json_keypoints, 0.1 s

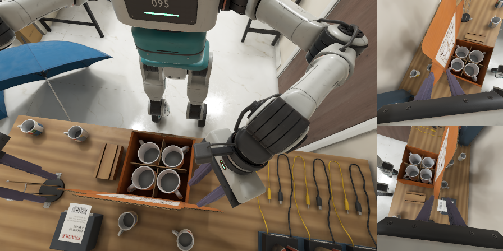R 647 -200 1110, 19 37 -91, 98 -3 19, 40. L 619 154 1100, 34 -31 -89, -86 -48 -16, 40. Base. Camera 629 123 1559, -35 -2 -94, -11 99 2
{"right": {"points": [624.8, -244.6, 1219.6, 617.8, -199.5, 1104.7, 676.3, -201.5, 1115.8]}, "left": {"points": [577.4, 191.2, 1206.2, 593.0, 139.2, 1095.0, 644.5, 168.2, 1104.8]}, "base": [0.0, 0.0, 0.000]}

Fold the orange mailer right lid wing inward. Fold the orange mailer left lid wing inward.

{"right": {"points": [625.0, -244.8, 1219.6, 617.9, -199.7, 1104.7, 676.5, -201.7, 1115.8]}, "left": {"points": [606.5, 236.0, 1226.4, 609.9, 186.3, 1113.2, 666.9, 201.2, 1124.3]}}
